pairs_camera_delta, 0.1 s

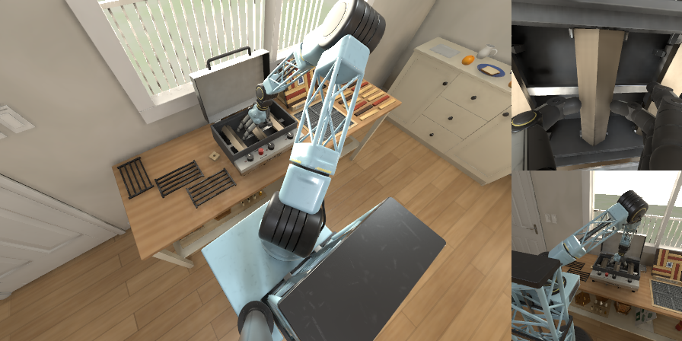R -3 -249 1137, -20 45 87, -82 41 -40, 45, tips 0 -37 160, 30 94 176, 0 31 161, -30 96 176. Base. Camera 956, 0 -53 -85

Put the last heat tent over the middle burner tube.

position x=+1 y=-1 z=+1 grip=-15 thumb thumb_x=+0 thumb_y=+6 thumb_z=-2 index index_x=+0 index_y=+0 index_z=+0 middle middle_x=+0 middle_y=-10 middle_z=-3 ring ring_x=+0 ring_y=+0 ring_z=+0 | base forward=+0 left=+0 turn_left=+0.0
